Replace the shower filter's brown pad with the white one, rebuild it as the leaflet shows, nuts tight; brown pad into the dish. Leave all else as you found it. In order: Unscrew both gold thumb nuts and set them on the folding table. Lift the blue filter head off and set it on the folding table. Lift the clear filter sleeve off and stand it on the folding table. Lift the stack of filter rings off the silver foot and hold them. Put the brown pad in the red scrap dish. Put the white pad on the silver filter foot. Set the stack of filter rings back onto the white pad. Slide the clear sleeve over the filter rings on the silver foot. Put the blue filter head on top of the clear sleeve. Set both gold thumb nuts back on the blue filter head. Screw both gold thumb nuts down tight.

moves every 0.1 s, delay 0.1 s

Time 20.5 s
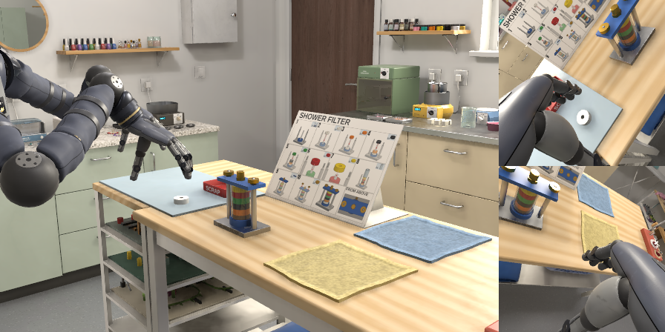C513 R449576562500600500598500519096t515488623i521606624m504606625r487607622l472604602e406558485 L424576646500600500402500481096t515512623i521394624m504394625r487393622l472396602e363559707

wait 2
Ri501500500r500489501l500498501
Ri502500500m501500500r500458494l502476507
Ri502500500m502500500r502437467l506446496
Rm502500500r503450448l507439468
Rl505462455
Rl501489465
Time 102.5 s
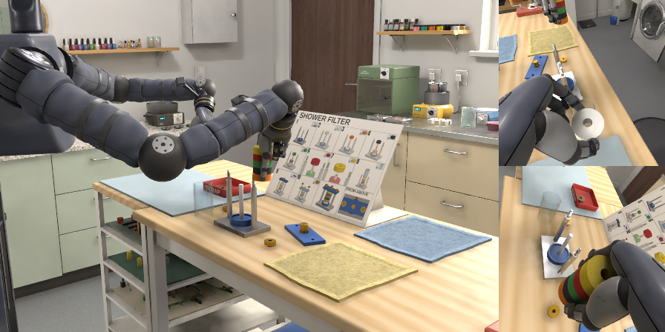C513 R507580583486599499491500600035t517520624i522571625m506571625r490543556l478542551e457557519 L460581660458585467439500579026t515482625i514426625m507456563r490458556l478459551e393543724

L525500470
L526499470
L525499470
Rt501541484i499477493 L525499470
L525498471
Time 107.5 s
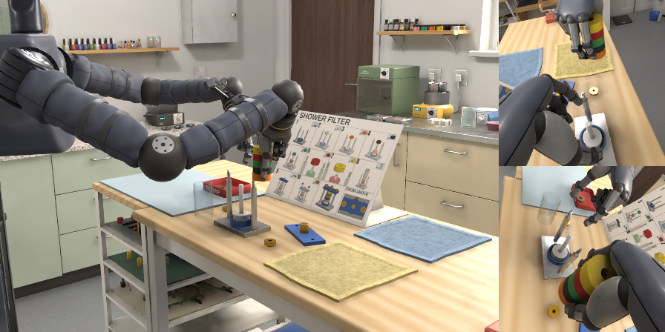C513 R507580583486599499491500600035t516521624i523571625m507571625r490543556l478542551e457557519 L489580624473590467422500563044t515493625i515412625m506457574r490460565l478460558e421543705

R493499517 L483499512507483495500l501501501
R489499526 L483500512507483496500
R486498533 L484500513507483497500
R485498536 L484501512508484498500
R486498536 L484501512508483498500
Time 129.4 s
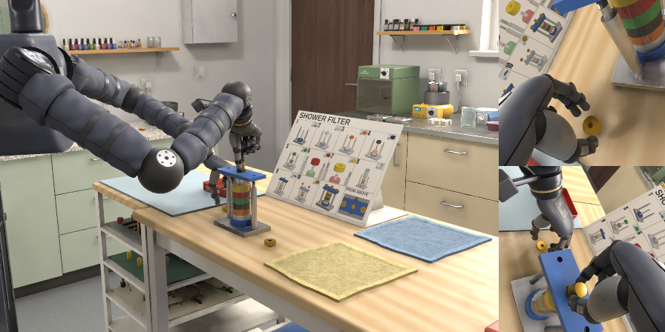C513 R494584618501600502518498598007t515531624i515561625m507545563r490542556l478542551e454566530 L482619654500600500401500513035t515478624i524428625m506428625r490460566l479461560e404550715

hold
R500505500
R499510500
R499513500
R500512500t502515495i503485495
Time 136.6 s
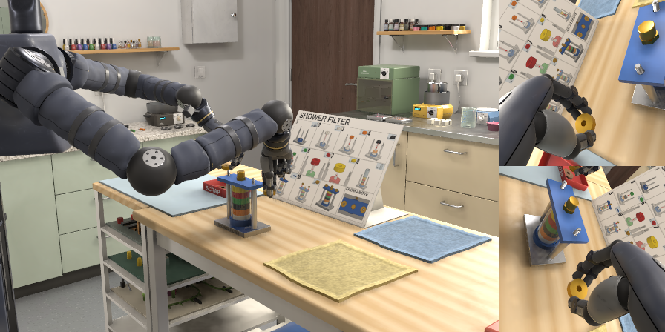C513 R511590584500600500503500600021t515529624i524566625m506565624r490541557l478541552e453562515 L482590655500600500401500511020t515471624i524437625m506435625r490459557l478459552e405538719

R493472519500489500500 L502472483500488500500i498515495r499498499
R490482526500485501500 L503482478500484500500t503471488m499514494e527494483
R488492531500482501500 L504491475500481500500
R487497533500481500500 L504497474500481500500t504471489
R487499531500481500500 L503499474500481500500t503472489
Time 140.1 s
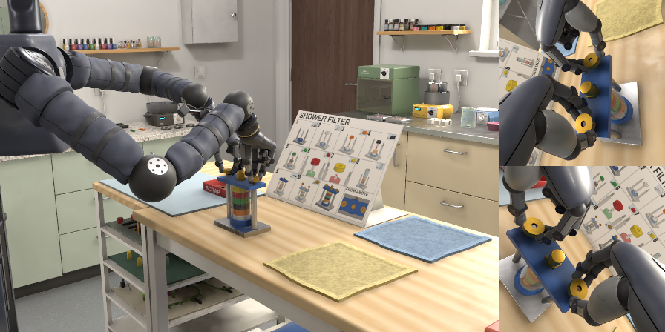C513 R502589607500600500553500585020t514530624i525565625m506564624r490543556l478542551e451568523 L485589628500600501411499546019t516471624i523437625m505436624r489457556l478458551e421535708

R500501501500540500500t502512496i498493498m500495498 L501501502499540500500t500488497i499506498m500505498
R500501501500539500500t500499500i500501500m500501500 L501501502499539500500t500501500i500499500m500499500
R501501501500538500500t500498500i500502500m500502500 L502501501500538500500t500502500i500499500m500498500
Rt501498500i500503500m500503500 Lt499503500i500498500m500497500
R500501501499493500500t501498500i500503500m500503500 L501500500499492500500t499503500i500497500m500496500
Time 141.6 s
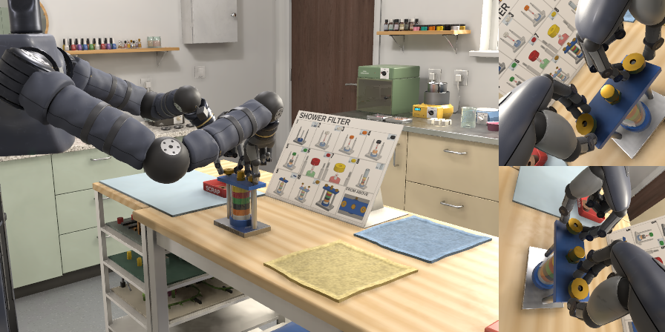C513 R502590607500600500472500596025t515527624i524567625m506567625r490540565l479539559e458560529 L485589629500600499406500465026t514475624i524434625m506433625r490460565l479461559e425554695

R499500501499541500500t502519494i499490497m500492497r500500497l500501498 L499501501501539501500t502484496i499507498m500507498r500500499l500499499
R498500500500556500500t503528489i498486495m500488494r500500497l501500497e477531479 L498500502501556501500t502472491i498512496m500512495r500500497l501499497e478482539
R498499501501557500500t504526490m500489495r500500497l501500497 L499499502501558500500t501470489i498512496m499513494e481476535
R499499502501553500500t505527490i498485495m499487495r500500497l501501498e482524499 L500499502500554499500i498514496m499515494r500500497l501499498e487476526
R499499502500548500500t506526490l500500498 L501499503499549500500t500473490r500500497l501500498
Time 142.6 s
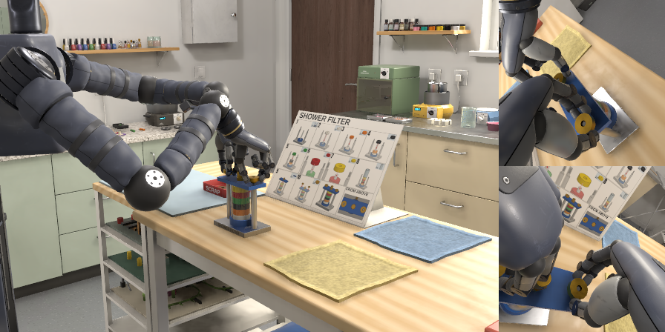C513 R502590607500600501595500531024t511527624i524567625m506566625r490540562l479539556e447576532 L485590629500600501460499592025t519473624i523434625m506433625r490460563l479460557e420542706

R501500500499464500500i500501500 L500500500500465500500e489510506
R500499499500455500500t501502499 L499500498500456500500e488531497
R500499499501451500500t501502499 L500500498500451499500e490547484
R501500499501448500500t500501499 L501500500500447499500e497544476
R502500500500445500500 L501500501500444500500t499501500i500499500r500500501l501500501
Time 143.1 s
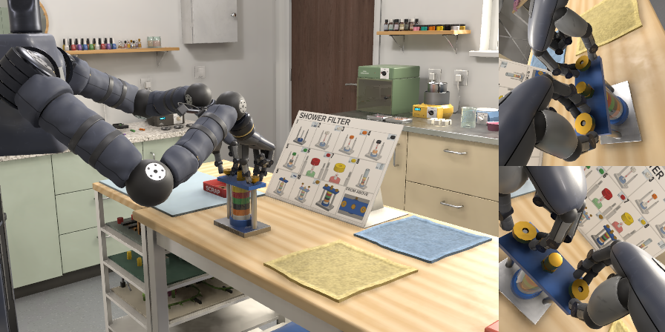C513 R502590607500600500552500585027t513527623i524569625m506568625r490540562l479539556e450571525 L485590629500600500411500545027t518474624i523433625m506432625r490460563l478460557e416553705

R501500500500442500500t501497501r500500504l500500504 L501500500500442500500t497498500m501500500r500500503l501501503
R501499500501439501500t502504501i500498500m500498500r500500503l500500503 L501500500501440500500t499486497i500505499m500506498r500500501l500501501
R500499501501457501500t503514497i499493498m500493498r500501500l500501500 L500500499501457500500t501474492i499511497m500511496r500499498l500500498
R500499501501503500500t503526492i498488497m500488496r500500497l501500497 L500500499501503500500t503470489i499514496m500513495r500500497
R499500500500542500500t503528489i498487496m500488495r500500497l501501497e484522477 L500500500501542501500t506471489m500510496r500500497e486486533
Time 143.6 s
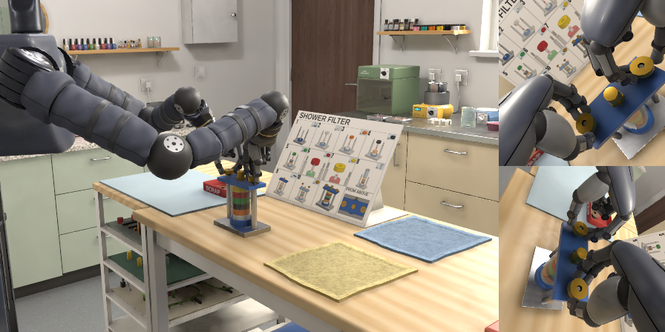C513 R502590607500600500469500595023t516528624i524566624m506565624r490541564l479539558e459559532 L485590629500600499408500461021t512471624i523435624m506436624r490459563l478461557e423565687

R499500500500558500500t502528489i498487496m499487495r500500497l501501498 L500500500501558501500t507470489r500500497l501499498
R500500501500558500500r500500497l500500498 L500500500500559500500t506474490m499509497l501499498
R500500501501554500500t503527490l500500498 L500500499499555500500t505477492i498511497m500508498r500499497l501499498e490477527
R500500501501551499500t503524492i499490497m500489496r500500498 L500500499499551500500t503483495i498508498m500505499l500500498
R501500501500549499500t501511497i500495499m500495498r500501500 L501500499499549500500t501492498i499504499m500503499r500500499l500500499e505479509
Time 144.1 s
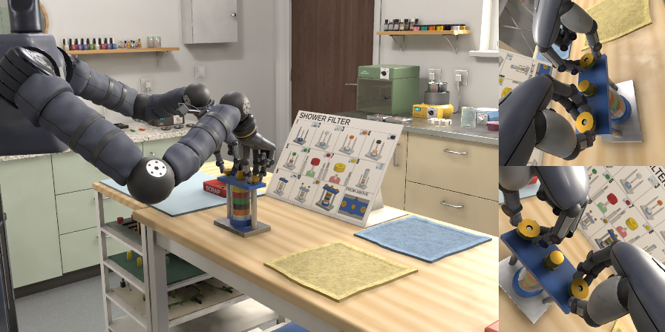C513 R502590607499600500562500579021t515529624i523565624m506565624r490540560l479540554e450569523 L485590629500600501416499555020t515470624i525434625m506436624r490459559l479459554e416556703

R501500501500548500500t500500499i500501500m500501500r500500501l500500501 L500500499499548500500t499500500i501500500m500500499r500501501l500500501
R501499500500539500500t500499500i500502500m500502500 L500500499499539500500t500501500i501499500m500499500
R501500500499505500500t501499500i499503500m500503500 L500500499499505500500t500502500i500497500m500497500
R500500500499471500500 L499500499500470500500r500500501e489518500
R500499498500454499500i499500500m500501500 L498500499500453500500i500499500e484537491
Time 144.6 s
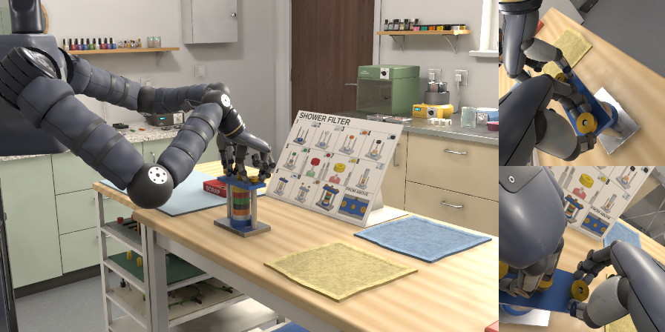C513 R502590608499600500590501543027t515525624i523567624m506568624r490540561l479540555e448574531 L485590629500600500450500587026t515474624i525432625m506434624r490460560l479459554e419550704

R500499498500448500500i500499500 L500500499500448500500t500502500i500501500m501500500e489536484
R501500499500446500500e510483490 L502500500500445500500m500501500
R501501500501444500500 L502499501501443499500
R501500500501442500500t500502501i501503501m500497501r500500505l500499505 L501499501501441499500t501499500i499501500m500498501r500500506l500502505
R501498500501440500500t501507499i500499500m500498500l500499504 L500499500501440500500t501491498i499503499m500501500r500500505l500501504
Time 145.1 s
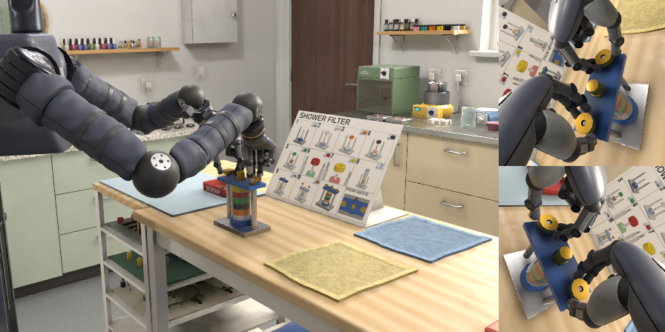C513 R502590607500600499516501599027t515526624i523567625m506568624r490540561l479540555e453566524 L485590629499600500400500508028t515475624i525432625m506433624r490460561l479459555e416565696

R500498500501446501500t502519494i499493498m500493497r500501501l500500501 L500499500501446500500t502480495i498508498m500507498r500499501l500500501
R500499501501468501500t503528489i498486496m500489495r500500497l501501497 L500499500501467499500t503471490i498513496m500513495r500500497l501499497
Rm500488495 Lt504473490m500513495r500500497
Rt500526490i499485496m500487495r500500497l501501498 Lt504472489i498512496m500513495r500500497l501499498
R499498501500500500500r499500497l500500498 Lr500500497l500500498
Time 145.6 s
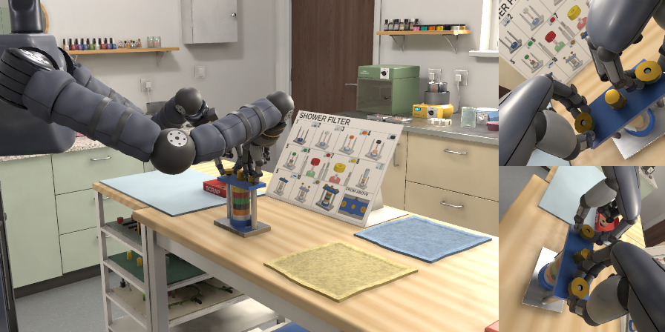C513 R502590607500600500457500590021t517530623i523566625m506566624r491540562l479540556e460557535 L485590628500600499414500449021t514470623i524435624m506434624r490460562l479460555e422571680

Ri498487496l500500498 Lt504473490i498512497l500500498
Rt501523492i498490497m500490497r500500497l500500498 Lt504475491i499511497m499512496r500500497l500500498
Rt500518494i498492498m500493498l500501498 Lt503478492i499510497m499511496l500499498
Rt500514496i499494498m500495498r500501498l500501498 Lt503482494i499507498m500508497r499499498
R499499501500518500500t500510497i499496499m500496498 L501500501500517500500t502487496i499505499m500505498l500499498
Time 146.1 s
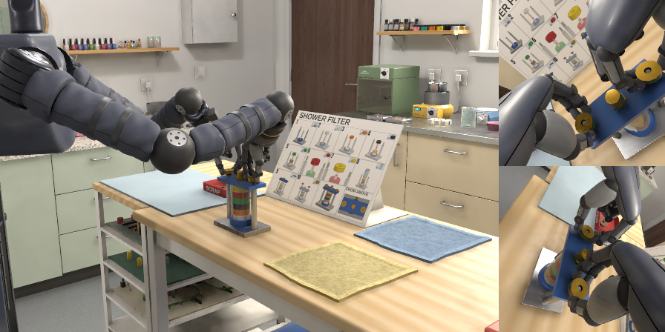C513 R502590607500600500456500590021t516530624i524566625m506566625r490540558l478541552e460557535 L485590629500600500414500449021t515470624i524435625m506434625r491460558l479459552e422570680

R500500501499542500500t499508498i499497499m500497499r500501499l500501499 L501500501500542500500t502490497i499503499m500504498r500499499
R499500501500556500500r500501499e479528471 L500500501500556500500t501491498i499502500m500504499r500499499e481485547
R500500501500558499500t501513496i499494498m500495498e476532484 L500500502500559500500t499488497i499503499
R501500501500557500500t503518494i499492498m500492497r499502499 L501500502499557500500t499482495i499507498m500507498r500498499
R501500501500554500500t504519494i499492498 L501500501499554500500t499481494i499508498m500508497
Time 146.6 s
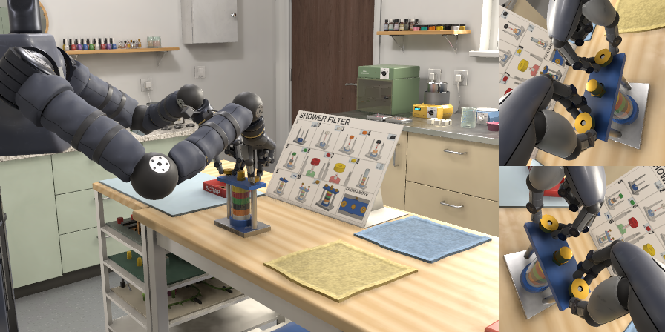C513 R502590607500600499536501593022t513529624i524566625m506566624r490542556l478542551e452567525 L485590629499600501404499528021t517471624i523435625m506434625r490458556l478458551e416565696

R501500501500552500500t503514496i499494498m500494498r500501500 L501500501499552500500t499488497i499505499m500505498r500499500e502476517
R501500501500551500500t500503500i500499500m500499500r501499500 L502500501498551500500t500498500i500501500m500501500r500501500
R501499501500548500500t499499500i500501500m500502500 L502499501498549500500t500501500i500498500m500499500
R501499500499517500500t500498500i500503500m500503500r500499500 L501499500499518499500t500502500i500497500m500497500r500501500
R500501500499477500500 L500500499499477499500t499502500m500497500e489519497
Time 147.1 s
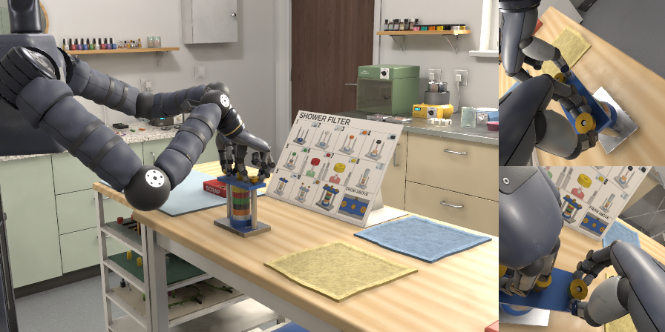C513 R502589607500600502595500532025t512527624i524566625m506566624r491542556l478542551e447576532 L485590629500600501460499592024t518473624i524434625m506433625r490458556l478458551e418555702

R500501499499454500500i500501500 L499501499500453500500m500498500e484529494
R500500498499447500500i500499500e508486481 L500500499500447500500
R501500499500445500500 L501499500500446500500
R501501500500444500500 L501500500500444500500
R501501500500442501500t502500501i500498501m501497501r500499510l501497509 L501501500500442500500t498500500i500503501m501503501r500502510l501503509
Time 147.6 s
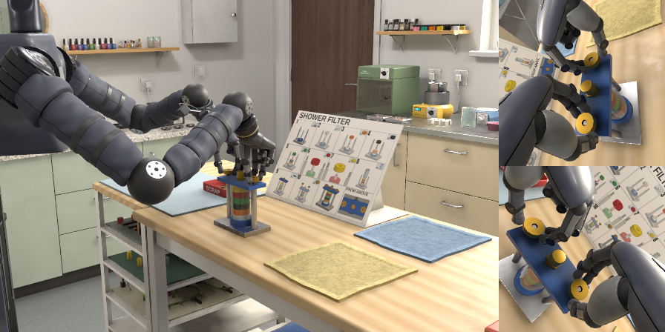C513 R502590607500600499538501592027t513526624i524567625m506568625r490542556l478542551e450570525 L485590629499600500405499530028t517474624i523432625m506431625r490458556l478458551e414564698

R500500500501440501500t502503499i499500500m500499500r500499509l501497508 L500500499501440500500t498496499i500501500m501501500
R500499500501450501500t502513497i499496499m500495499r500500505l501499505 L499499499501450500500t499488497i500504499m500503499r499500505l500501505
R500499500501493500500t502522493i499491497m500491496r500501498l500501498 L500499499501493500500t502480494i499507497m500506497r499499498l500499498
R500500501500536500500t501523493i499490497l501500497 L501500500501536500500t503477493i499508497m499508497r500500497
R498500501500556500500t501518495i499491498m500493498r500500497l501500498 L500500502501556500500i499508498m500508497r500500497
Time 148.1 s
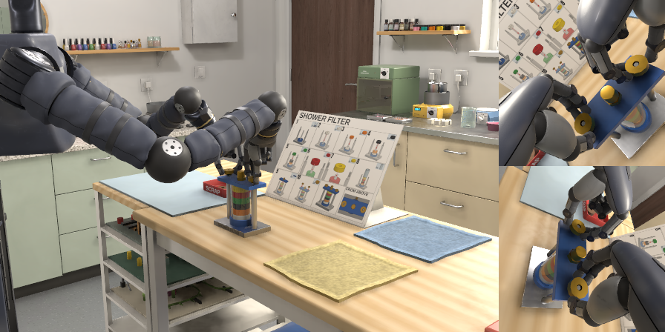C513 R502590607500600500482500598022t515529624i524566625m506565624r490541563l479540557e458560532 L485590629499600499404499473022t514472624i523436624m506435624r490459563l479460557e420571683

R499500501500558500500t502520493i498490497m499492497r499500497l500500498e481523483 L500499501500559499500t502478493r500500497l501499498
R500500501501556500500t504521494l500500498 L501500501500557500500m500507498l500499498
R500500502501554500500t504518495i498492498m500492497r500500498 L501500500499555500500t501481494m500506498r500500498e499477522
R500500502500553500500t502508498i500496499m500497499r501500500l501500500 L501500500499554500500t500492498i499504499m500503499r500500499e507473516
R501500502500552500500t499500500i501500500m500501500r500500501l500500501 L501499500499553500500t500501500i500499500m500499500r500500501l500501501
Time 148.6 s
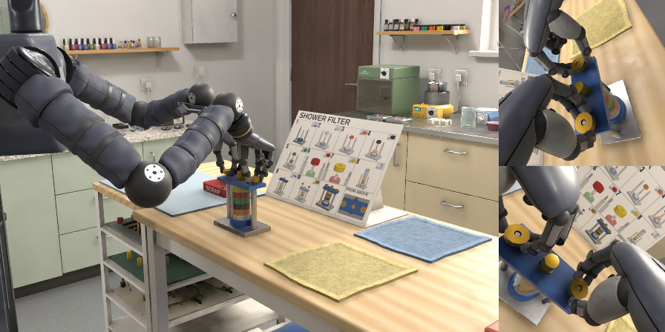C513 R502590607500600500574500567022t514529624i523566625m506565624r490541559l479539554e449572525 L485590629499600501427499568022t515471624i524435625m506435624r490460559l479459554e414562700

R501500501500536500500t499499500i501502500m500503500 L501499500498536500500t500502500i500498500m500498500
R501500501499497500500t500499499i500503500m500503500r500500501l500500501 L501500499498497500500i500498500m500498500e495516493
R500500500498463500500t501500499i500502500 L500500499500463500500e485528493
R500500498499448500500 L499500499500448500500i500500499m500501500
R500500498500444500500 L500499499500444499500i500501500m500501500
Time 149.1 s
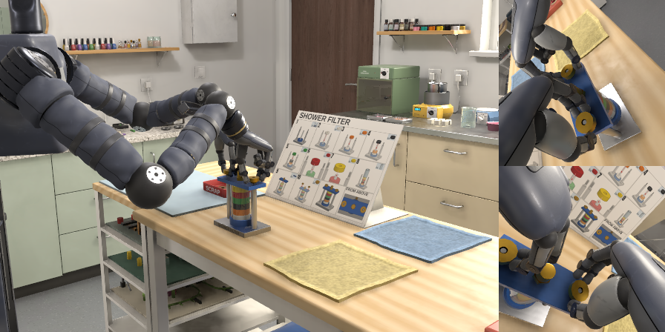C513 R502590608500600499578500563028t513525624i524568625m506568624r491541561l479539555e448573528 L485590629499600500431499572027t515474624i523432625m506432624r490460560l478460555e415562699

R501500499501443500500t501500500r500500501l501500501 L501500499500443500500
R502500500501442501500t502500501i499501501m500500501r499499505l500500504 L501500500500441500500i500498501m500498501r500500505l501501505
R502500500500440501500m500501501 L501499500501440500500t500499500i500498500m500499501
R500500500501440500500t501507499i499498500m500497500r500500502l500500502 L500499499501440499500t501490498i500503499m500503499r500500503l500500502
R500499500501474500500t500501500i500499500m500499500 L500499499501474499500t502482495i499508498m500508497r500499498l500499498
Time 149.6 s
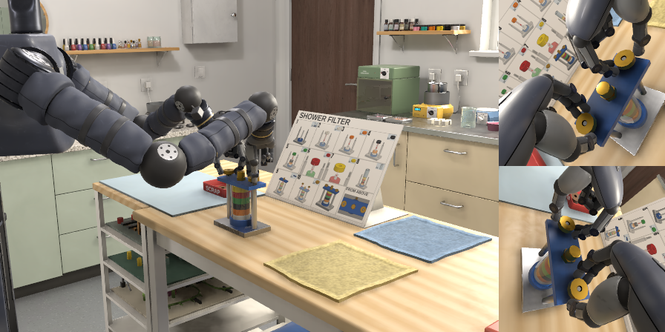C513 R502590607500600499483501599028t515526624i523569626m506569625r490540565l479539559e456562527 L485590629499600499403499476028t515474624i523431625m506432625r490460565l479461559e417571687

R500499500500522500500t500503499i500498499m500498499r500500501l500500501 L500500500501521500500t503478494i499510498m500509497r500500497l501500497
R499500500500551500500t500511497i500495498m500496498r500500499l500500499e482523473 L500499501501550500500r500500497l501499497
R499500501500557500500t501516496i499492498m500493498r500500497l501500497 L500499501500557499500t503479493m500508497r500500497
R500500501501556500500t503517495i499492498m500493497 L501500500499556500500t501480493i499509497m500508497l500500498
R500500501501555500500t504519494i499491498m500493497r500500497 L501500500499556500500r500500497l500500498
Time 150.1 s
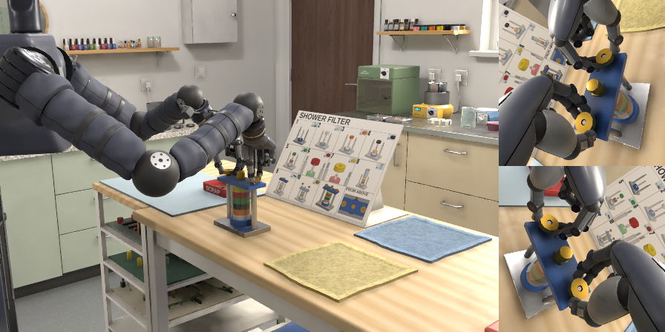C513 R502590607500600499535501594022t514529623i524566625m506565624r490540563l479539557e453566524 L485590629499600501404499527021t516470624i524434625m506435624r490459561l479460555e415569693

R500500501500555500500t503512497i499495499m500496499r500500499 L501499500499556500500t500488497i499505499m500505499r500500499l500500499
R500499501499555500500t500502500i500499500m500499500r500500501l500500501 L501499500499554500500t501498500i500501500m500501500r500500501l500500501
R501499501500547499500t500498500i500501500m500502500 L501499500498546500500t501501500i500498500m500499500
R501500501500510499500t500498500i500502500 L500500500499510499500t500502500i500497500m500498500e501503497
R500500501499471500500 L500500500500471499500i500498500m500498500
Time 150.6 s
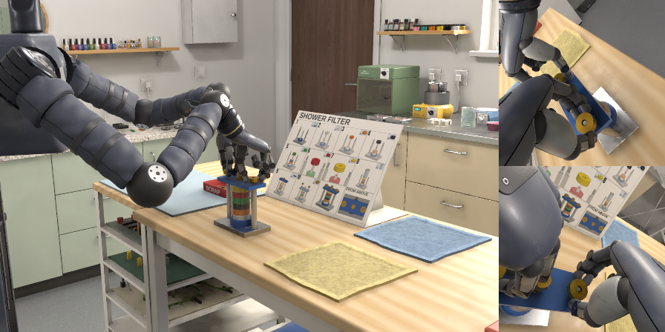C513 R502590607500600501595500532025t512526624i524566625m506566624r490540563l479539557e449573530 L485590629499600500460500592025t517473624i524432625m506434624r490460561l479460555e417560699

R500500498499451500500i500500499 L499500499500451500500e486517500
R500500498500445500500i500499500 L500499499500446500500i500501500
R501500499500444500500e510484493 L500500499500444500500
R502499500500444500500 L501500500500443499500
R501499501501443500500t501499500i500501500m500501501r500500503l500500503 L501500500501443499500t500498501i500503501m500503501r500500505l500501505
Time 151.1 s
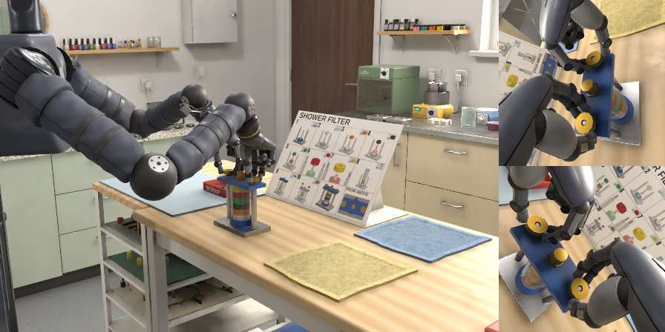C513 R502590607500600499534501594026t514526624i524567625m506567624r490540563l479539557e452567522 L485590629499600500403499525027t515474624i524432625m506432625r490460561l479460555e413568696

R500500500501442500500t502506499i499498500m500499500r500500502l500500502 L500499500501443500500t500493499i499501500m500502500l500501504
R500499500501455500500t502515497i499494499m500495499r500501499l500500499 L500499499501456500500t501484496i499505499m500506498r500500501l500500501
R501499500500498501500t502522494i499490498m500491497r500500497 L501500499501498500500t502479493i499508497m500508496r500500497l501499497
R500500501500537501500l501500497 L501500500501537500500
R499500502500555500500t501520493i499489497m499491497r500500497l501501498e479528477 L500500501501555500500t504478493i499508498m500510496r500500497l501499498
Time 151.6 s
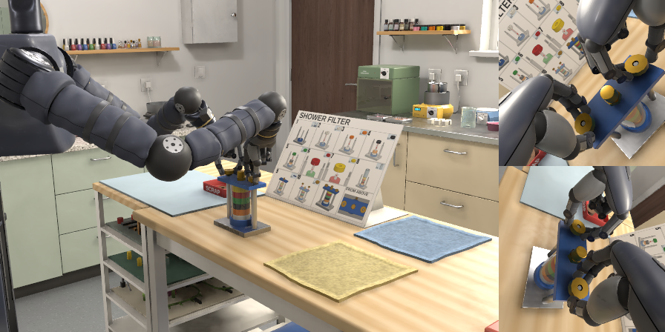C513 R502590607500600500483500598022t516529624i524566625m507566624r490540563l479539557e458559530 L485590629499600500403499474021t514471624i523435624m506434624r490460563l479461557e418574681

R500500501500558500500t501521493m499490497l501501498e478530489 L500500501500559499500r500500497l500500498
R501500501500557500500t503521493r500500497l500500498 L501499501499558500500m500511497l500500498
R501500501500556499500t503518495i498493498m500492498r500500498l500500498 L501499500499557500500t501482495i499507498m500509497r500500498
R501500501500555499500t501508498i499497499m500497499r500500499l500500499 L501500500499556500500t500493498i500503499m500504499r500499500e507477513
R501500500500555500500t499500500i500501500m500501500r500500502l500500501 L501500500499554500500t499500500i500499500m500499500r500500501l500500501
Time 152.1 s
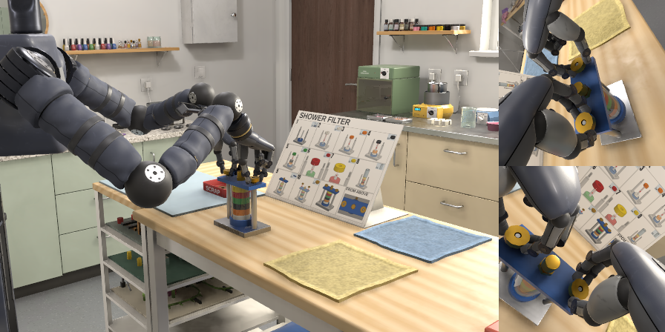C513 R502590607500600500575500566021t515529624i524564625m506566625r491540559l479540554e449572525 L485590629499600501429499570021t516471624i523435625m506434625r491460559l479460554e414565698

R501500500499543500500t500499500i501502500m500502500r500500502 L501499500498541500500t499502500i500498500m500498500
R501500500499521500500t500498500i500502500m500503500 L501499499498521499500t499502500i500498500m500498500
R501500499499506500500i500502500
Rm500500499 Li500501500
L500500500t499499499i500501500
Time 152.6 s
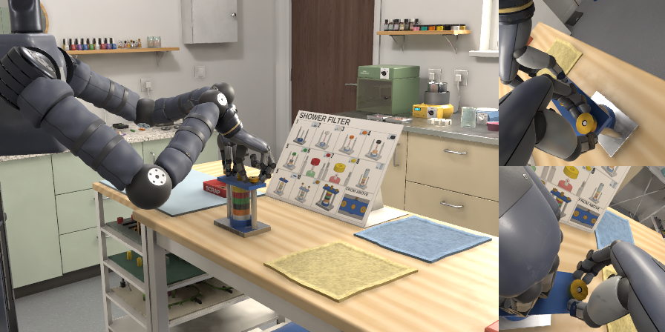C513 R502590607500600501598500522028t514525624i524567625m506569625r491540561l479540555e447575534 L485590629500600499469501595027t516474624i524432625m506432625r491460560l479460555e418559698

Rm500499500
Lt499498499
L500500501501500500500
hold
R500500500 L500500500t499498500
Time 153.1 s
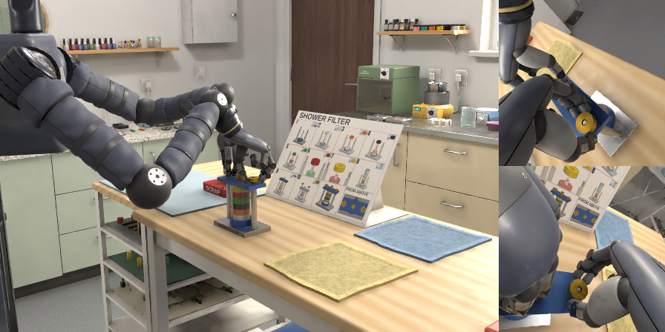C513 R502590607500600500597500522027t514525624i524567625m506568624r491540561l479540555e447575535 L485590629500600500469500595026t516474624i524433625m506432625r491460560l479460555e418559698

hold
hold
R500500500500478500500 L500500500500479500500e491508504
R500500500500456500500 L500500500500457500500
R500499498500448500500i500501500l501500501 L499500499500447500500
R500499498501447500500 L500500499500447500500t501500500
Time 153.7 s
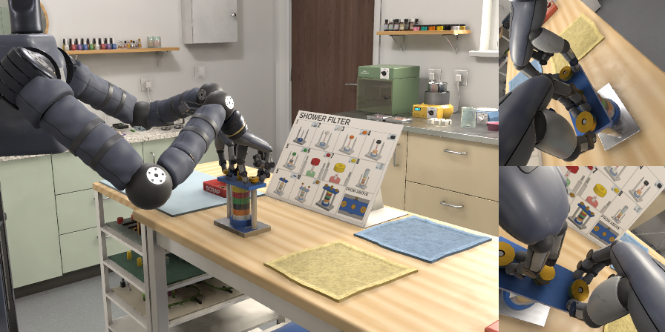C513 R502590607500600499581501559028t515525624i524567625m506568624r491540561l479540555e448574529 L485590629500600500435500576026t515473624i524432625m506432625r491460560l479460555e415562700

R501500500501445500500m500501500r500500501l500500501 L501501500500446500500e500518482
R501500500501444500500r500500501l500500501e514482504 L501501499500444500500t501500500
R501499500501442500500t501500500m500500501r499500505l500499504 L500500499500442500500i500499500r499500506l500501505
R500499500501440501500t501506499i499499500m500498500r499500503l500499503 L500500499501440500500t500491498i499503499m500504499r499500504l500501504
R500499500501458501500t502513497i499495499m500495499r499500500l501500500 L500500499501457500500t501482495i499507498m500508497r500499500l501500500
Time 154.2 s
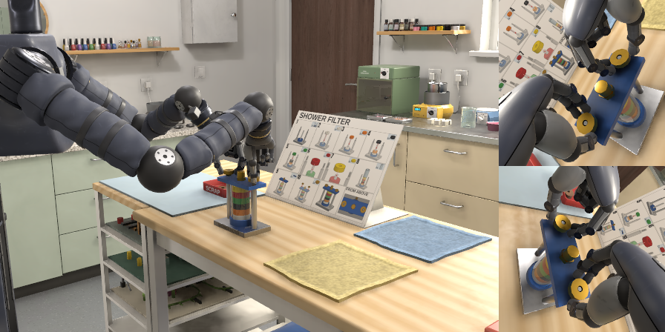C513 R502590607500600499492501600028t515525624i524568625m506568625r490540564l479539558e455564527 L485590629500600499401500484027t515474624i524432625m506432625r490460564l478461557e416571690

R500500500501503500500t500501500i500500501m500499500r500500501l500500501 L500500499501503500500t503478494i499509498m500509497r500500497
R500500500500541500500t499502500i500501500m500499500l500500501 L501500500501542501500t504479494r500500497
R499500501500556500500t500510497i499496499m500495498r500500499l500500499 L500500501501556500500t504479493i499507498r500500497l501499498e485483543
R500500501500556500500t502519494i499491497m500490496r500500497 L501500500500557500500i499508498l500500498
R500500501500555500500t504521493i499491498l501500497e485519496 L501500500499556501500t502481494i499509498m500506498r500499497l500500498
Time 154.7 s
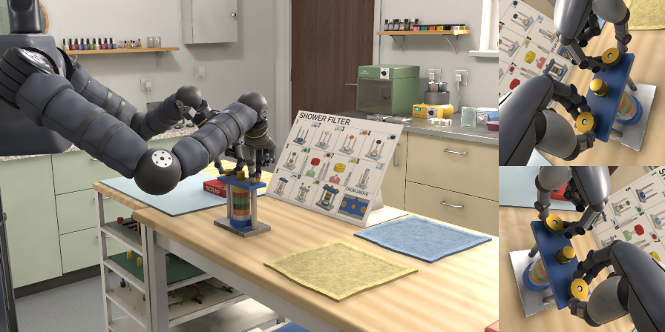C513 R502590607500600499527501596023t514529624i523566625m506566624r490540565l479539558e454565525 L485590629500600501402500518020t515470623i524434625m506436624r490460561l479460555e415570692

R500500501500554499500t504517495i499493499m499493498r500500498 L501500499499555501500t501484495i499508498m500505498r500500498l500500498
R500500501500553499500t501507498i499498499m500497499r500501500l501500500 L500500500499554500500t501493498i499503499m500502499r500500499l500499500
R500500501500553499500t500499500i500501500m500501500r500500502l500500501 L500500500499553500500t501500500i500499500m500499500r500500502l500500501
Rt500498500i500502500m500503500r500500502 L500500499498530500500t500502500i500498500m500498500r500500502
R501500501500489499500i500502500m500502500 L500500499499489500500l501500501e494509498
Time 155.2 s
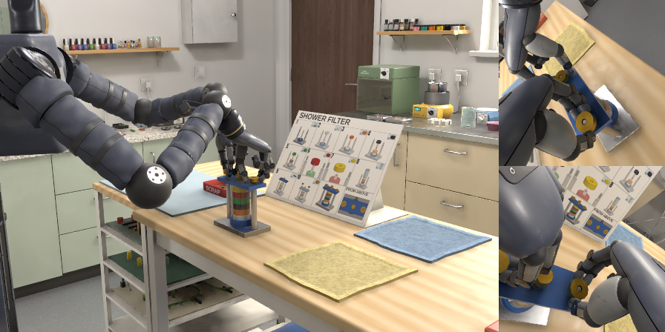C513 R502590607500600501594500535024t513527624i524566625m506566624r490540564l479539557e448574530 L485590629500600501458499591023t515472624i524433625m506435624r490459560l478460554e417560700

R500499500499458500500t501500500i500501500 L499500500500458500500i500499500
R500499498500448500500 L499499499500448500500
R501499498501447500500 L501499499500446499500
R501500499501446500500 L502500500501445499500i500501500
R501500500500444500500t501499501i500501501m500500501r500500502l500500502 L501500501500444500500t501502501i500500501m501500501r500500505l500501504
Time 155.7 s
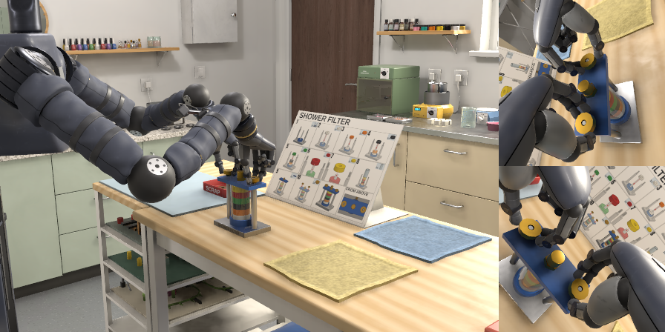C513 R502590607500600499544501590027t514526624i524568625m506568624r490540564l479539558e451568523 L485590629500600500407500537026t514473624i524432625m506433624r490459560l479460555e413566698

R501500501501442500500t501501500 L501499500500442500500t501499500i500499500m501499501l500501505
R500499500501442500500t502511498i500496499m500496499r500501500l501500500 L500499499501441500500t502490498i500503499m500503499r500500503l500500502
R500499500501474500500t502520495i499491498m499491497r500500497l501500497 L500499499502473499500t502480495i499509498m499508498r500500497l500499498
R500499501500520500500t502523493i499490497m499490496 L501499500501519499500t503478494i499510498m499509497r500500497l501500497
R499499501500549500500r500500497e482525475 L500499502500549499500r500500497l501500498
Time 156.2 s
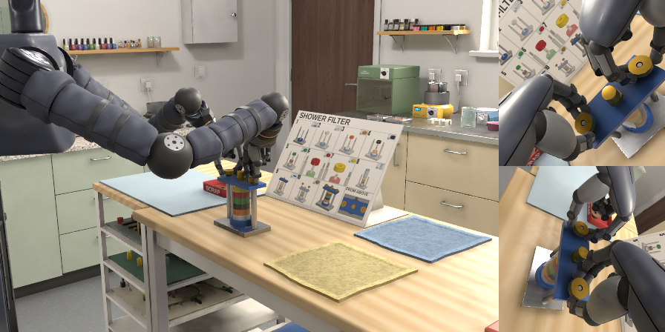C513 R502590607500600500473500596022t516529624i524566625m506566624r490540564l479539557e459558531 L485590629499600500406499466022t514471624i523434625m506435624r490459563l479460557e419573681

R499499502500558500500t501521493i499490498m500490497r500500497l500500498e477532484 L500500502500558500500t503478493i499508498m500508497r500500497l500499498
R501499501501558500500l501501498 L501500501500558500500t502480493i499510497l500500498
R501499501501556500500r500500497l500501498 L501500500499555500500t501481494r499500497l500500498
R501500501500554499500t501514496i499495498m500494498r500500499l500500499e489517514 L501500500499554499500t500488496i499506498m500505498r500500499l500500499
R501500501499553499500t500503499i499499499m500498499r500500501l500499501 L501500500499554499500t500497500i499501500m500501500r500500501l500500501
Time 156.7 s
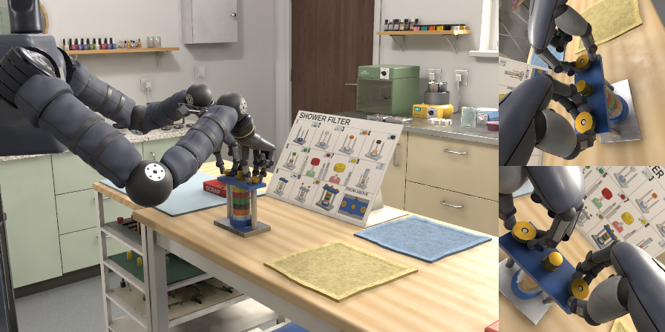C513 R502590607499600500568500574021t515529624i524564625m506566625r490540560l479540554e449571524 L485590629499600501421499561021t515470624i524434625m505435624r490460559l479460554e414565698

R501499500499549500500t500499500i500502500m500501500 L501499501499548500500t500501500i500498500m500499500
R501499500500515500500t501498500i500503500m500502500 L501499500499514500500t500502500i500497500m500498500e503501496
R501500500499474500500t501498500i500503500m500503500 L500500500499474500500m500498500
R500500498499452500500i500502500 L499500499500451500500e485517500
R500500497500446500500m500501500 L499499498500445499500t500502500i500501500r500500501l500500501
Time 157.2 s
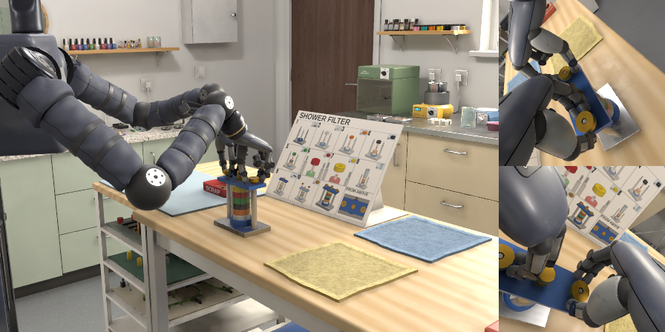C513 R502590608499600500582501558028t516525624i524568625m506568625r491540561l479539555e447575530 L485590630499600500436499577026t515473624i524431625m505433625r490460560l478460555e415562699

R501500498501443500500 L500500499500444499500i500501500r500500502l500500502
R502500500501442500500t499499500i500501500r500500502l500500502 L501500500501443500500
R501500501501441500500t500501500i500500501m500499500r500500505l500500504 L502500500501441500500t500498500i500503500m501499500r500500505l501501504
R500500500500440500500t500506499i499499500m500498499r499500504 L501499500501440499500t500495499i500501500m501501500r500500503l501501503
R500499500501457500500t500501500i500500501m500499500 L500499500501457499500t501487497i499504499m501505498r499500500l501500500
